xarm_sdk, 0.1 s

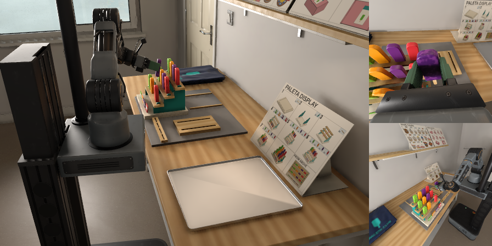R 252 507 279, 94 -5 -35, 4 -97 24, 39. Base. Camera 208 -1085 775, 10 89 -45, 99 -12 -1
arm.set_servo_cartesian([252.1, 507.3, 279.1, 145.3, -64.9, 34.5])
arm.set_gripper_position(355)
base.move(0.0, 0.0, 0.0)

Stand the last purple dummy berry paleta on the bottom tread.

arm.set_servo_cartesian([230.1, 559.1, 293.8, 157.5, -73.8, 27.6])
arm.set_gripper_position(265)
base.move(0.1, 0.0, 0.0)
